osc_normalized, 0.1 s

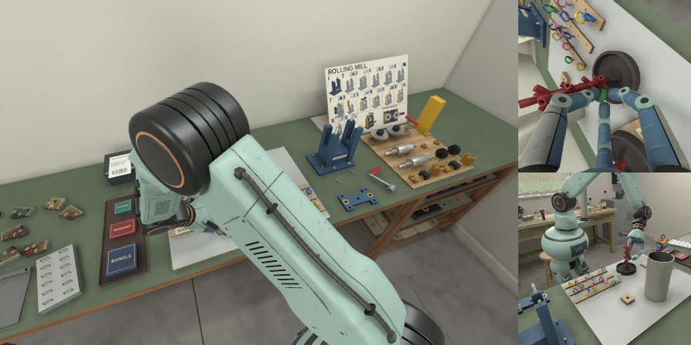R 462 10 75, 14 -66 -74, 20 75 -63, 16, tips 0 -16 147, 13 8 146, -14 8 147. Base. Camera 37 164 736, 56 -40 -73, -58 -82 0

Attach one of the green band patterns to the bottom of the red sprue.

[0.005, 0.011, 0.024, 0.000, 0.000, 0.000, 0.68, 0.000, -0.008, -0.001, 0.000, 0.000, 0.000, 0.000, 0.000, 0.000, 0.000, 0.000, 0.000]
